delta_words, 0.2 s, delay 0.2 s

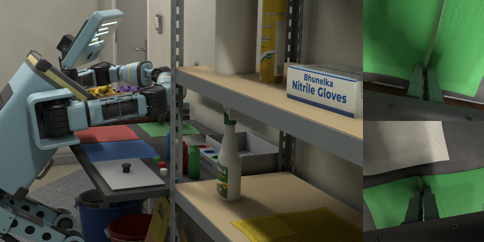R -23 562 2285, 0 100 1, -94 0 -35, 5. L -83 562 2468, 0 100 1, -94 0 -35, 6. Base. Camera 576, 0 22 98, 100 -1 0

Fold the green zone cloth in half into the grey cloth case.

R right 0 tipaway 0 close 5 L down 1 tipaway 0 close 6 B500500500
